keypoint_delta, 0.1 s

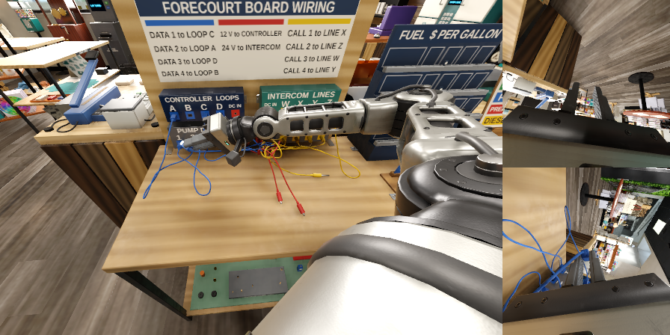R -159 287 394, -93 36 9, -37 -85 -39, 13. L -513 229 17, -41 76 49, -77 0 -64, 27. Base. Head -40 43. Camera 472, 0 68 73, 100 0 0

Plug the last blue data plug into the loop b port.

R494498498494477516502490528 L499500499501501501501501501 B500500500 E500500
